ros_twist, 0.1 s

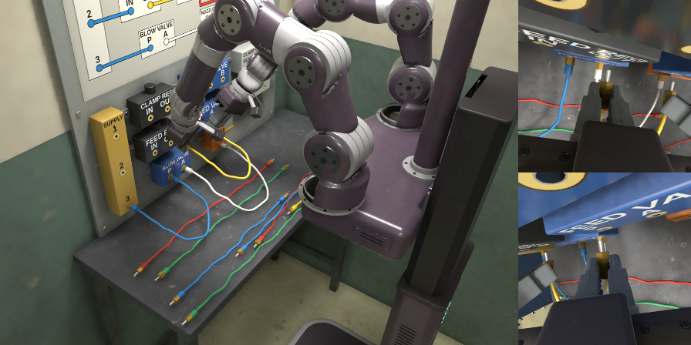R 528 4 1026, 42 46 -78, 1 -86 -50, 13. L 529 117 1026, 41 -32 -85, 1 -94 35, 13. Base. Camera -219 857 1693, 45 -67 -59, -81 -58 3

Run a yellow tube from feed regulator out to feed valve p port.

right_twist: {linear: {x: 0.015, y: -0.023, z: 0.000}, angular: {x: 0.00, y: 0.00, z: 0.00}}
right_gripper: {position: 0.000}
left_twist: {linear: {x: 0.004, y: 0.024, z: 0.001}, angular: {x: 0.00, y: 0.00, z: 0.00}}
left_gripper: {position: 0.000}
cmd_vel: {linear: {x: 0.000, y: 0.000}, angular: {z: 0.00}}
